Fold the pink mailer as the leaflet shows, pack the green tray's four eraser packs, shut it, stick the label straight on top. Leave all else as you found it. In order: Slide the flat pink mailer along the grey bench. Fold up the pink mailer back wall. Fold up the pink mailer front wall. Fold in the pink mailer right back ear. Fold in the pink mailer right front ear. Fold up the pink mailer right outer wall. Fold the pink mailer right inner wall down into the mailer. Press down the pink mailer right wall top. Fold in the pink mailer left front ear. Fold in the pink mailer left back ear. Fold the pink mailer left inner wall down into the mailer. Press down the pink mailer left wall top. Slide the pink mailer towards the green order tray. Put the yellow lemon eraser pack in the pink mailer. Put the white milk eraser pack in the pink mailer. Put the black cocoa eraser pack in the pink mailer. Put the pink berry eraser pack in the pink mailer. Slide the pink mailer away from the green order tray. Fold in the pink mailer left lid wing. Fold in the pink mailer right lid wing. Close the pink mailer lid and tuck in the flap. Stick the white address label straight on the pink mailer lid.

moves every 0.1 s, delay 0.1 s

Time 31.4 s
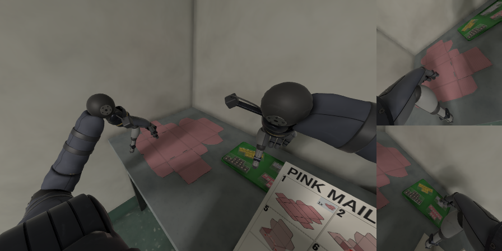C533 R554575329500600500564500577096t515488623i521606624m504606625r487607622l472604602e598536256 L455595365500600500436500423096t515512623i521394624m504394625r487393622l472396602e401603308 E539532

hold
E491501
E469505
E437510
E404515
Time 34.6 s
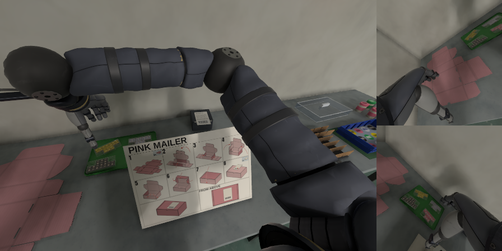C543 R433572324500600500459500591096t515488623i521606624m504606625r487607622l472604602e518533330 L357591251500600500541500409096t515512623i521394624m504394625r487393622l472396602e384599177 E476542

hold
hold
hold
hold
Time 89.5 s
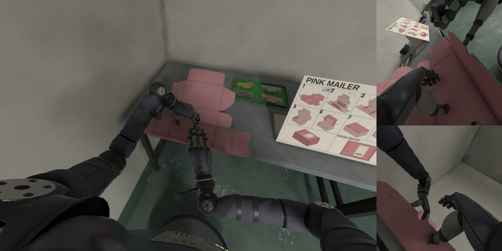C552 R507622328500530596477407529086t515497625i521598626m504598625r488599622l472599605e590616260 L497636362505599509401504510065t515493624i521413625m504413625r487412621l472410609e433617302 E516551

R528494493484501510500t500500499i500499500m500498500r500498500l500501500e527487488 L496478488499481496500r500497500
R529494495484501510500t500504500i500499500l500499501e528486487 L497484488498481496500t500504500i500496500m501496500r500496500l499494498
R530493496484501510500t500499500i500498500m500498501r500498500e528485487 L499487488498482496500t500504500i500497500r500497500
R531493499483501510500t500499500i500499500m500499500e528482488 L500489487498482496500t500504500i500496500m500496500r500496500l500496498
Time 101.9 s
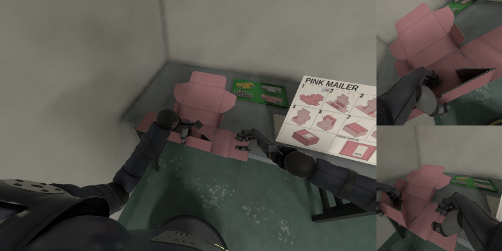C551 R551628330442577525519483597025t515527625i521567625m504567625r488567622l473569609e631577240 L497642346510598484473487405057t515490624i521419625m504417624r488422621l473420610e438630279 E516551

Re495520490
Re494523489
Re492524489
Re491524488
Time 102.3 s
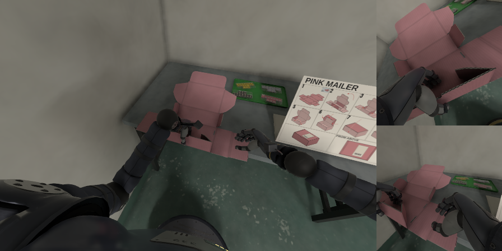C551 R551628330442578525519483597025t515527625i521567625m504567625r488567622l473569609e629584236 L497642346510598484473487405057t515490624i521419625m504417624r488422621l473420610e438631279 E516551

Re489525489
Re488525489
Re485528489
Re482529489
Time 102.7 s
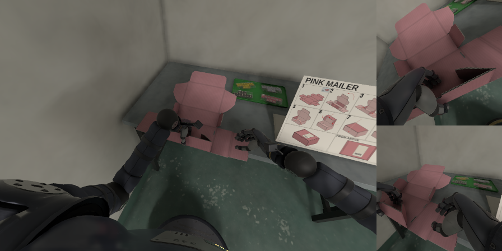C551 R551628330442578525518483597025t515527625i521567625m504567625r488567622l473569609e625594232 L497642346510598484473487405057t515490624i521419625m504417624r488422621l473420610e438630279 E516551

Re479530489
Re476530490
Re473531490
Re469532491
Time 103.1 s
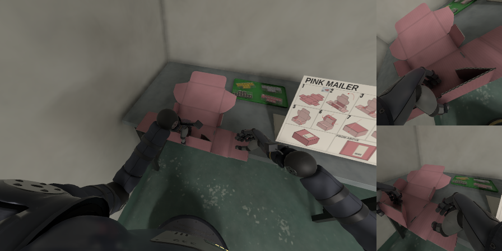C551 R551628330442578525518483597025t515527625i521567625m504567625r488567622l473569609e617607226 L497642346510598484473487405057t515490624i521419625m504417624r488422621l473420610e438630279 E516551

Re465532493
Re461531495
Re457529497
Re453527499
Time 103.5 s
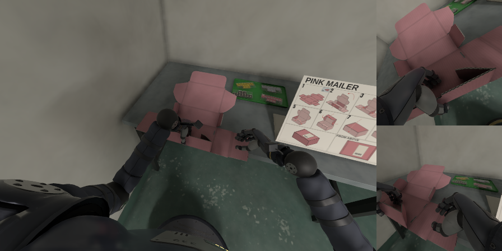C551 R551628330442577525519483597025t515527625i521567625m504567625r488567622l473569609e602620223 L497642346510598484473487405057t515490624i521419625m504417624r488422621l473420610e438630279 E516551

Re450524502
Re454519504
hold
Re491502502
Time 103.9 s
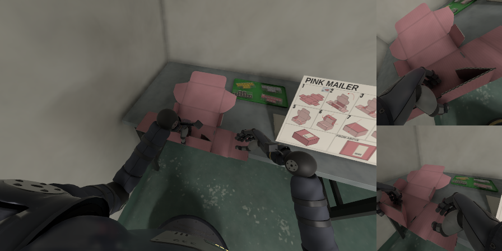C551 R551628330442577525519483597025t515527625i521567625m504567625r488567622l473569609e582631223 L497642346510598484473487405057t515490624i521419625m504417624r488422621l473420610e438630279 E516551

hold
hold
hold
R503507496507498501500t500498500i500502500m500502500r500502500l500502500
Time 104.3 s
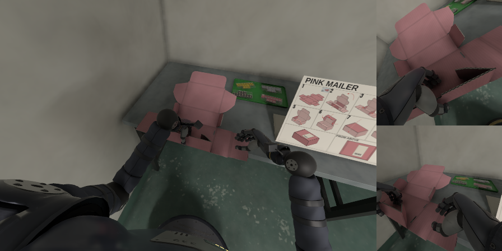C551 R551628330442577525519483597025t515527625i521567625m504567625r488567622l473569609e580632223 L497642346510598484473487405057t515490624i521419625m504417624r488422621l473420610e438630279 E516551

R505513490514496503500t500496500i500504500m500504500r500504500l500504500
R507515487517496504500
R507515488518496504500t500497500i500503500m500503500r500503500l500503500
R507516488518496504500t500497500i500503500m500503500r500503500l500503500
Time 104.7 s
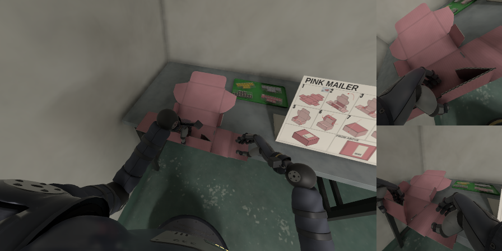C551 R553632327438571534515468594031t515524625i521570625m504570625r488570622l473573609e581631212 L497642346510598484473487405057t515490624i521419625m504417624r488422621l473420610e438630279 E516551

R508517488517496504500t500497500i500503500m500503500r500503500e509492476
R508518490516496503500t500496500i500503500m500503500r500503500l500503500
R508518492517496503500i500503500m500503500r500503500l500503500
R508517493518496504500t500496500i500503500m500504500r500504500l500504500
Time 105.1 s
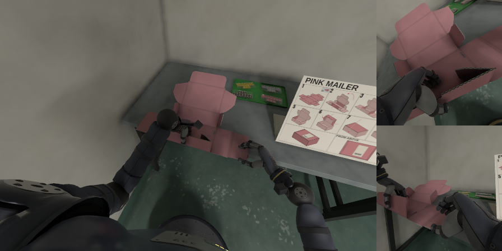C551 R556638322432557546512446583038t515521625i521573625m504573625r488574622l473576609e584628202 L497642346510598484473487405057t515490624i521419625m504417624r488422621l473420610e437630279 E516551

R509516496518496504500i500503500
R508514508516497503500t500496500i500504500m500504500r500504500l499504500
R506510521514497502500e494507534
R503498522510497502500t500496500i500504500m500504500r500504500l500504500e504503530
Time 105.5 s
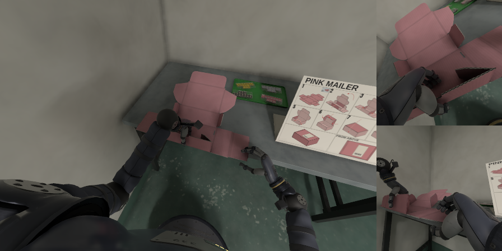C551 R560645322427540555511427568046t515517625i521577625m504577625r488578622l473580609e570633207 L497642346510598484473487405057t515490624i521419625m504417624r488422621l473420610e438630279 E516551

R502485516506497502500e506500519
R500476507502498502500t500497500i500503500m500503500r500503500l500503500e506499505
R498472501500498502500t500497500i500503500m500503500r500503500l500502500e507498496
R494467500499498503500t500497500l500502500e508498493
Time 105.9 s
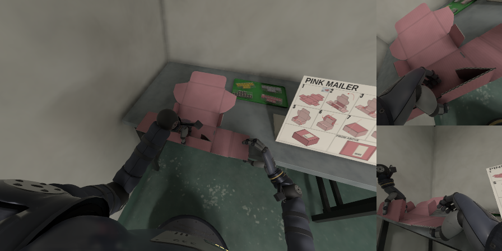C551 R560639328424532556511421560054t515513625i521581625m504581625r488582622l473584609e572633215 L497642345510598484473487405057t515490624i521419625m504417624r488422621l473420610e438630279 E516551

R491462504499499503500t500496499i500503500m500503500r500503500l500503500e510497496
R486462509499499503500t501497499l500502500
R483464513499499503500t502497500i500503500m500503500r500503500l500502500
R481467516498499503500t502498500
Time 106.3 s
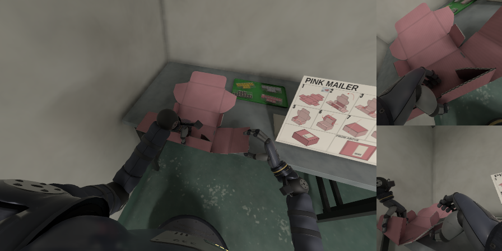C551 R556624330421529554513422561063t514507624i521585625m504585625r488585622l472588609e576632214 L497642346510598484473487405057t515490624i521419625m504417624r488422621l473420610e438630279 E516551

R478470517498500503500t502498500i500503500m500503500r500503500l500502500
R471475519498500503500t501500500
R468480520497500504500t501500500i500503500m500503500r500503500l500502499
R485491521495499504500
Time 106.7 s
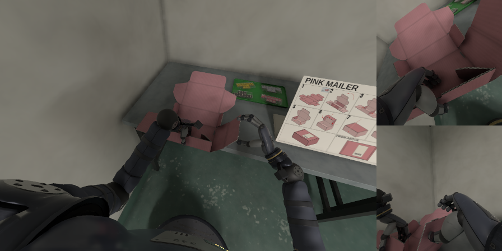C551 R546611337419527552516425564070t515503624i521588626m504588625r488588622l473589609e578632220 L497642346510598484473487405057t515490624i521419625m504417624r488422621l473420610e438630279 E516551

R508502520494498503500t501500501i500502500r500502500l500503499
R528513513494498502500t500500501l499504499
R538520504495498502500i500501500m500501500r500501500l499504499
R534526496495497502500e511496497
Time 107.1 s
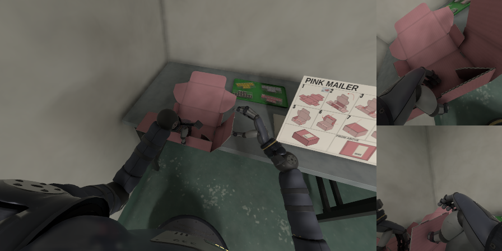C551 R547611344417528548517431570073t516502624i521590626m504590625r488590622l473590609e582630228 L497642345510598484473487405057t515490624i521418625m504417624r488422621l473420610e438630279 E516551

R525528493495497502500
R514519495l500501500
hold
R500501501
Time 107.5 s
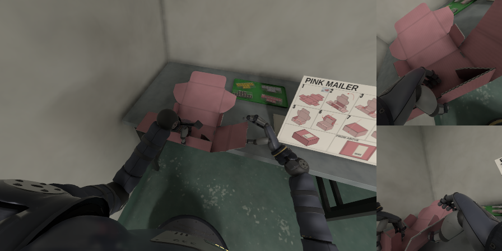C551 R558621341414528543517435575073t515502625i521590626m504590625r488591622l472592608e585629226 L497642346510598484473487405057t515490624i521419625m504417624r488422621l473420610e437630279 E516551

hold
hold
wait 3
R503507516492500501500t500498500i500503500m500503501r500503500l500502499
R507515530485501502500t500495500i500506500m500506501r500506500l500504498
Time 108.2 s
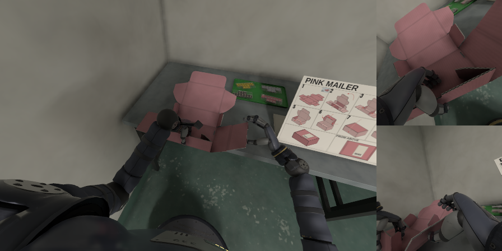C551 R558621341415528544517435575073t515502625i521590626m504590625r488591622l472593608e585629226 L497642346510598484473487405057t515490624i521419625m504417624r488422621l473420610e438630279 E516551

R509519536482501503500m500505500
R509519535482501503500t500496500i500504500m500505500r500505500l500504499
R508519533482502503500t500497500i500503500r500503500
R508520532482502503500t500495500i500505500m500505500r500505500l500504498
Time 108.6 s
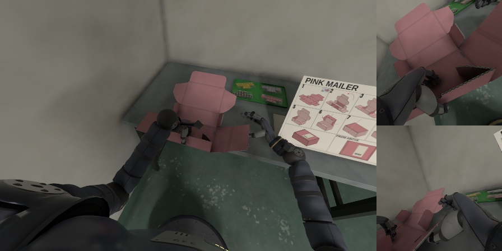C551 R561628355413534536519456588084t515497625i521596626m504596626r488597622l472597606e591624238 L497642345510598484473487405057t515490624i521419625m504417624r488422621l473420610e438630279 E516551

R506518535482501503500
R501516538483500503500t500496499i500504499m500505499r500504500l499505498
R487514531488498504500i500502500
R473510519493495505500r500502500e487492528
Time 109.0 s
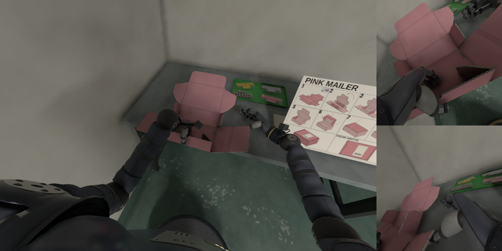C551 R564636369412538528522481596094t515492624i521602625m504601625r487602622l473600605e593617254 L497642346510598484473487405057t515490624i521419625m504417624r488422621l473420610e437630279 E516551

R472501504501493506500i500501500l500501499
R479491492508493507500t500499500m500501500r500501500l500501499
R482488488510493509500
R481487490509492509500l500501500
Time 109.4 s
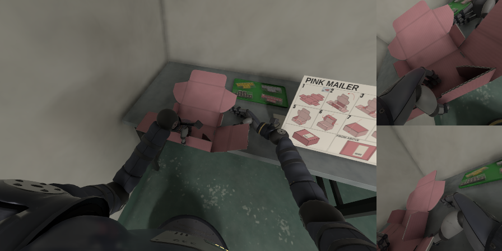C551 R553636372407530519515483598096t514490624i521604625m504603625r487604622l472602603e588616261 L497642345510598484473487405057t515490624i521419625m504417624r488422621l473420610e438630279 E516551

R480489490505490509500
R480491488502490507500t502500500r500501500
R479493487498491504500
R477496486494491501500
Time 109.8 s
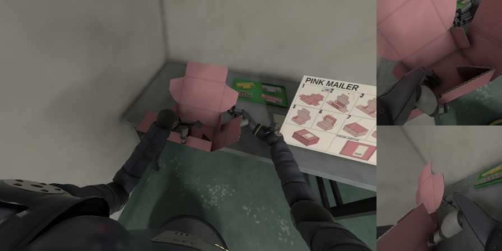C551 R545630366402517508504476597096t514490623i521604625m504604625r487604622l472603603e583618262 L497642345510598484473487405057t515490624i521419625m504417624r488422621l473420610e438630279 E516551

R478498486491493499500
R480500485488494498500t503500500
R481504485486495497500
R481506488484495496500i500501500m500501500l500501500
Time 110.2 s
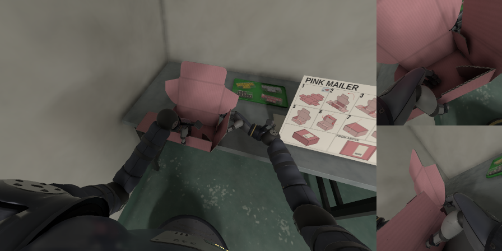C551 R536629359402517495493488599096t514489623i521604625m504604625r487605622l472603603e585619259 L497642345510598484473487405057t515490624i521419625m504417624r488422621l473420610e438630279 E516551

R487502495482496496500t502500500e515489504
R495497501482497497500i500501500m500502500r500501500l500501499e516484510
R499495504482499498500
R500494504481499497500t501501500r500501500
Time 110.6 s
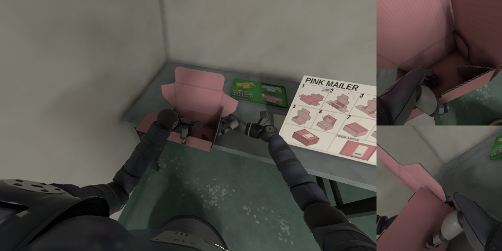C551 R531630356403519485487514598096t516488623i521605624m504606625r487605622l472602604e591615261 L497642345510598484473487405057t515490624i521419625m504417624r488422621l473420610e438630279 E516551

R502493505481500497500r500501500l499503498
R504493507482502497500m500499501
R506492506482505497500t501502500r500499500l500502499
R507491505483507497500t501503500m500498501r500498500l500502499
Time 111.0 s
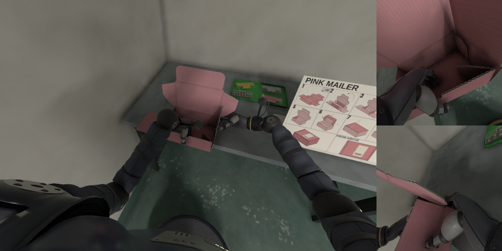C551 R532627358404518480489540591096t516488622i521606624m504607625r487608621l473601604e596608266 L497642345510598484473487405057t515490624i521419625m504417624r488422621l473420610e438630279 E516551

R504492505486509499500t501504501l499503498
R500495507489509502500t503504501i500499500m501497500r500495501l499502499
R489500506496508505500t502503501m500499500r500496501
R480505504504506507500t501505502i500497501m500497500r500493501l499500500
